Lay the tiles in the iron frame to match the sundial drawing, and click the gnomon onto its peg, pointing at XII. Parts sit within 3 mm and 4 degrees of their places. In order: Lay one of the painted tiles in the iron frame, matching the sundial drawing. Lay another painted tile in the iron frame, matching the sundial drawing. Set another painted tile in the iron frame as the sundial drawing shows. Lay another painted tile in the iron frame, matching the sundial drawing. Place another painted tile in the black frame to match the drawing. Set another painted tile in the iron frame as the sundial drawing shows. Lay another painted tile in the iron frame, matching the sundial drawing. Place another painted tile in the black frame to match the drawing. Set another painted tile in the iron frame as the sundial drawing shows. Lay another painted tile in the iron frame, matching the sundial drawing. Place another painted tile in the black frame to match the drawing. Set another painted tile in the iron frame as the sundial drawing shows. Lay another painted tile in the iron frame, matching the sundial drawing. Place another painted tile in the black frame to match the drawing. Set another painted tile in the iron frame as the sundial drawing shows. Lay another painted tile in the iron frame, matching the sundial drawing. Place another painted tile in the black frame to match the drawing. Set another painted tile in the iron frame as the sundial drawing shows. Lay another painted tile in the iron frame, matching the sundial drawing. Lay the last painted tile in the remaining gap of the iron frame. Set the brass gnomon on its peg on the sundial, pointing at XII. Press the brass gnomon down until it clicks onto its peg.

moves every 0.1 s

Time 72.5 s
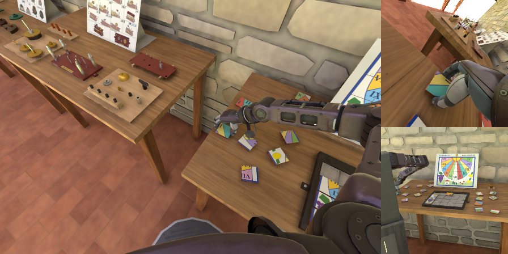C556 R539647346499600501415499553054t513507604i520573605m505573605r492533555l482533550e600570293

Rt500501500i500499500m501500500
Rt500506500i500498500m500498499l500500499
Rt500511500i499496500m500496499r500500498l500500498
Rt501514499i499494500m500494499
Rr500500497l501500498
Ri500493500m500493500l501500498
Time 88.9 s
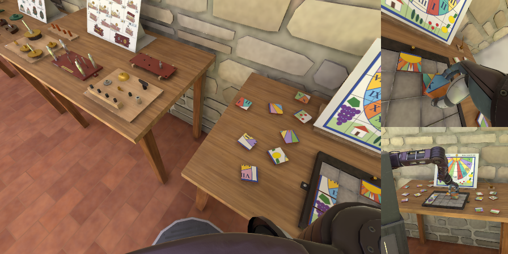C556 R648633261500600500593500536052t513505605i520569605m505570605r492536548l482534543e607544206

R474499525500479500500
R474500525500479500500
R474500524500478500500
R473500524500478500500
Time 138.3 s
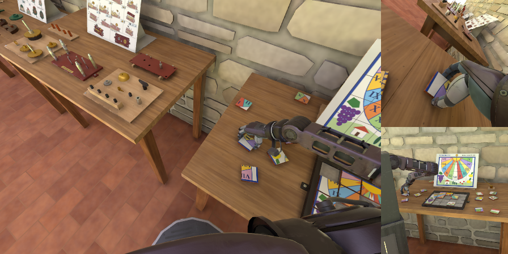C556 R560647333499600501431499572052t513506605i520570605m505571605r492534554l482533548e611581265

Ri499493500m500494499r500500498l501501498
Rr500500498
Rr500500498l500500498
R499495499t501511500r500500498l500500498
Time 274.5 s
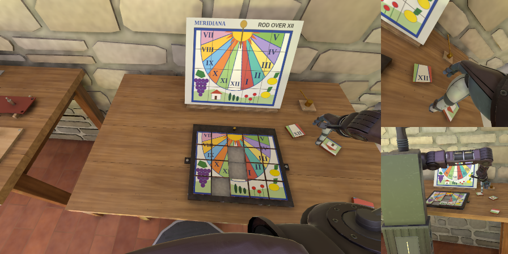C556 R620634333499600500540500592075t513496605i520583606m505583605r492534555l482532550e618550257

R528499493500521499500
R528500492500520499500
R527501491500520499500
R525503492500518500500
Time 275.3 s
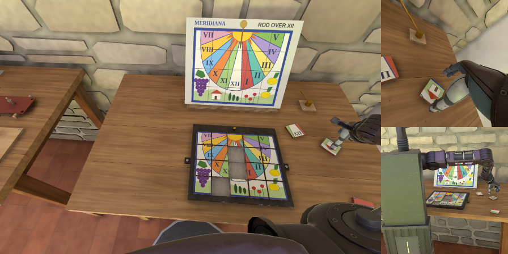C556 R638637328500600500574500567075t513496605i520583606m505583605r492534555l482532550e618551258

R503506498
hold
hold
hold
R498509499t500504500i500496500m500495500
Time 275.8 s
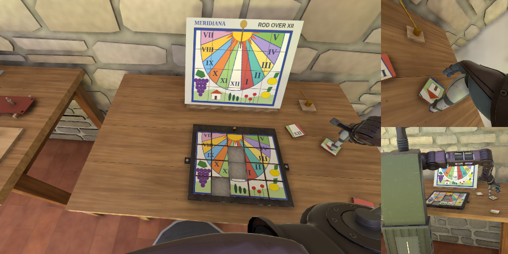C556 R638639328500600500575500566075t513496605i520583606m505583605r492534555l482532550e618552259

R498517499
R498521499t500504500
R499517500t500504500i500497500m500495500
R499512499501500499500t500504500i500497500m500495500
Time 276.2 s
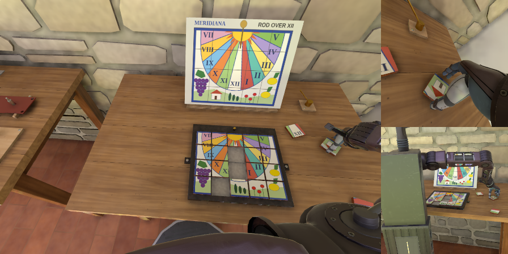C556 R638645327500600500575500566065t513500605i520578606m505578605r492534555l482532550e617555262

R499507499t500504500
Rt500504500i500497500m500495500
R499501500t500504500i500497500m500495500
Rt500504500m500495500
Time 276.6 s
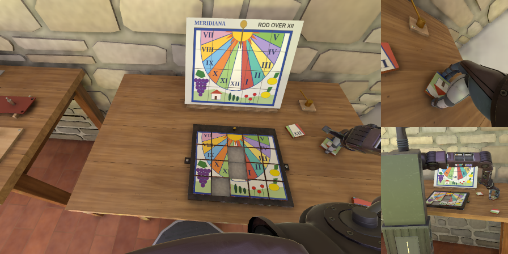C556 R638647327501600501575499566055t513505605i520574606m505572605r492534555l482532550e617556263

R499500500t500501500i500497500m501500500
Rt500499500i500497500
Ri500497500
Ri500497500
Ri500501500
Rt500505500i500499500m500497500l501500499
Rt500510500i500497500m499495499r500500498l501500498
Rt500513500i500495500m499494499
Rr500500497l501500498
Rt501512499i499494499m500493499l501500498
R499495500t501510499m500494499r500500498
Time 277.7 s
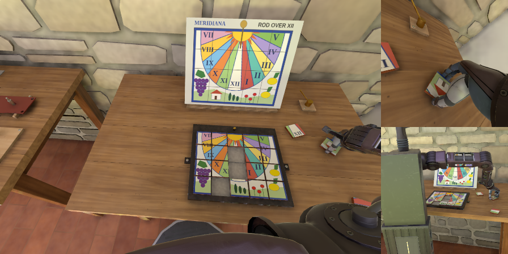C556 R638647327501600501575499566052t513507605i520571606m505571605r492534553l483533548e617557263

R499486500t500509499i500495499r500500498l500500498
R497477500499499500500i500496500m500495499r500500498l500500498
R494471500499497500500t500509500r500500498
R489472500499493500500t500508500i500497500r500500498l500500498
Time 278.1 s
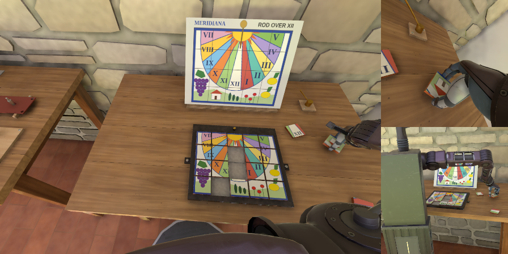C556 R637640327501600500575499567052t513506604i520571605m505570605r492534550l483533546e618553260

R483476500500488501500m500496500
R477484501500484501500r500501498l500501499
R473491501500481501500
R470497501500480500500e501499494
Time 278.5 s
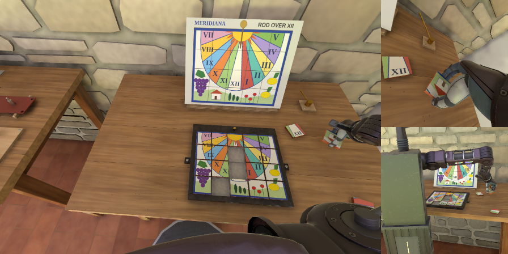C556 R631634328500600500563500577052t513506604i520571605m505571605r492534549l482533544e618548256

R469499500500479500500m500496499r499501500l500501500
R468500500500479500500
R469500500499479500500r499501500
R469500500500479500500
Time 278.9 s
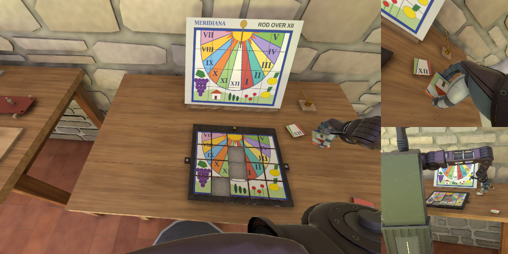C556 R618633328501600500537500593052t513506604i520571605m505571605r491535548l482534544e618547254

R469500499500479501500
R469500499500479501500
R469499499500479500500
R469500499500479500500
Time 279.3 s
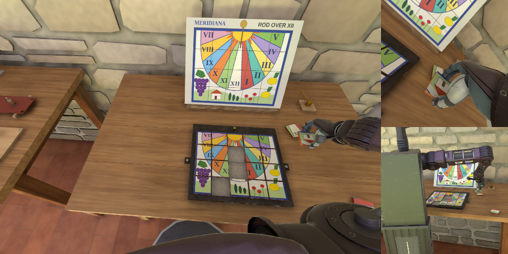C556 R609633328500600500513500599052t513506604i520571605m505571605r491535548l482534544e618547254

R469499499500479500500
R469500498500479500500
R469500498500479500500
R469500498500479500500
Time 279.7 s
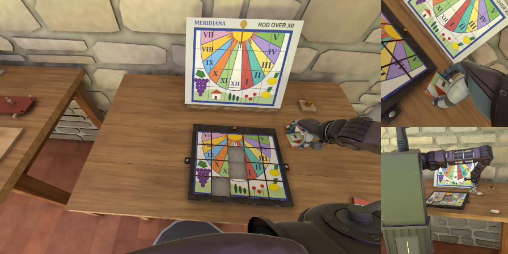C556 R596633327501600500482500598052t513506604i520571605m505571605r491535548l482534544e618547256

R469499498500479501500
R469499497500479501500
R469500497500479500500
R468500497500479500500
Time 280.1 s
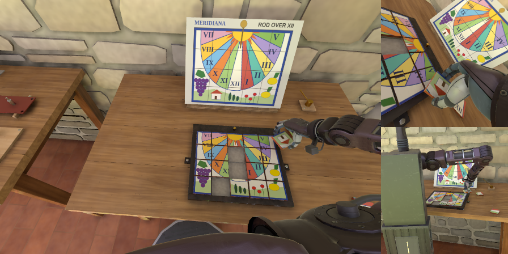C556 R585633327500600500456500590052t513506604i520571605m505571605r491535548l482534544e617547260

R468500496500479500500
R469500496500479500500
R469500496500479500500
R469499496500478500500
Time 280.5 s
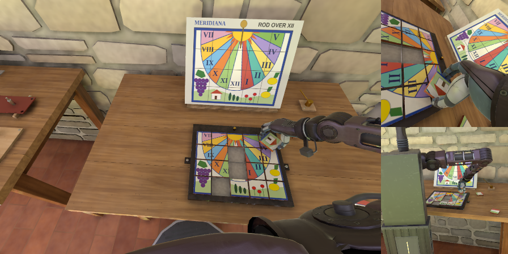C556 R573634326500600500433500574052t513506604i520571605m505571605r491535548l482534544e617552262

R468499496500478500500
R474500496500483500500
R485500498500491500500
R495499499
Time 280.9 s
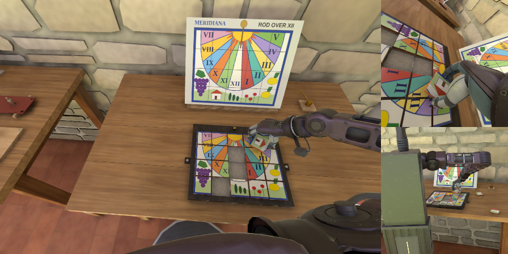C556 R564633324500600500418500557052t513506604i520571605m505571605r491535548l482534544e616557265

hold
hold
R488500498500492500500
R477500497500485500500
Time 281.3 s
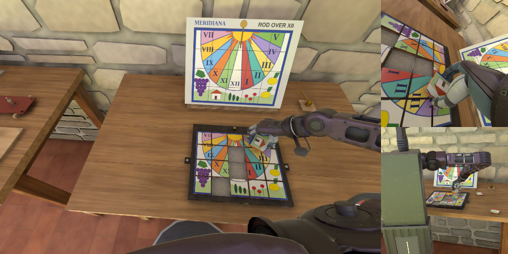C556 R563633324500600500416500555052t513506604i520571605m505571605r491535548l482534544e616557266

R469500495500480500500
R469499495500479500500
R469499495500478500500
R470499495500479500500e490519517
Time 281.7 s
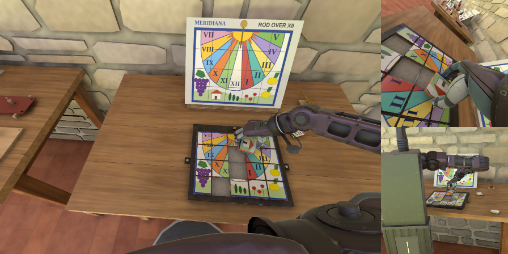C556 R553633323500600500406500534052t513506604i520571605m505571605r491535548l482534544e614565270

R470500494500479500500e489518518
R470500494500479500500
R469500493500479500500
R469499493500479500500
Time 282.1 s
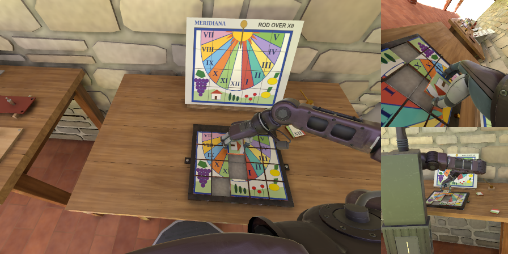C556 R542634321500600500400500506052t513506604i520571605m505571605r491535548l482534544e609573277

R470499493500479500500
R470500493500479500500
R470500493500479500500
R470500492500480500500
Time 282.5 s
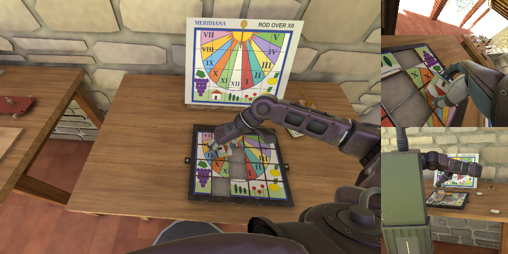C556 R530634318500600501403500475052t513506604i520571605m505571605r491535548l482534544e602580285

R471499492500480500500
R471499492500479500500
R470499492500479500500e473507525
R470500491500479500500e473501526
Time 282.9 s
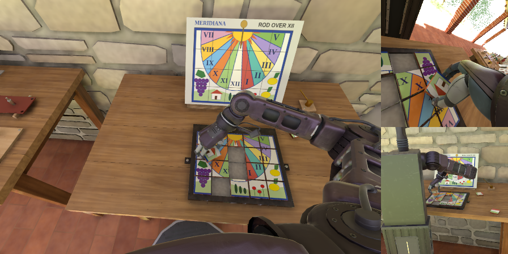C556 R519633315500600500414500450052t513506604i520571605m505571605r491535548l482534544e593585294

R470499491500479500500e473497526
R470499490500479500500e470497526
R471499491500479500500e468496525
R471500491500480500500e467494524
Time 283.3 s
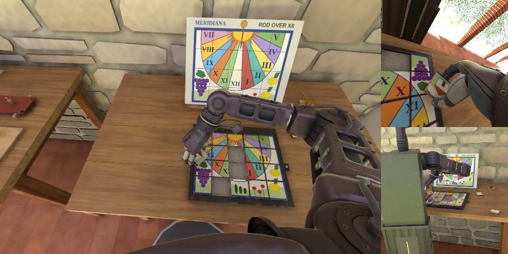C556 R508633312500600500431500428052t513506604i520571605m505571605r491535548l482534544e581584304

R471499490500479500500e464493523
R472499490500480500500e464492521
R474499490500481500500e466490519
R477499491500484500500e469490516
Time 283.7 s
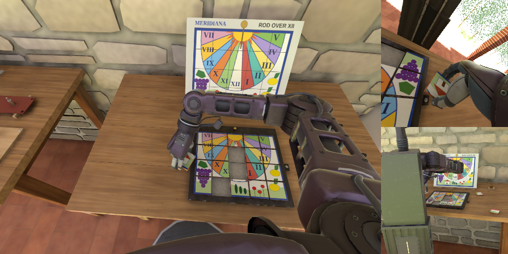C556 R499634309500600500450500413052t513506604i520571605m505571605r491535548l482534544e568581312

R482500493500487500500e475491512
R487499495500491500500e481493508
R492499497500495500500e489494505
R495499498501497500500e494493504
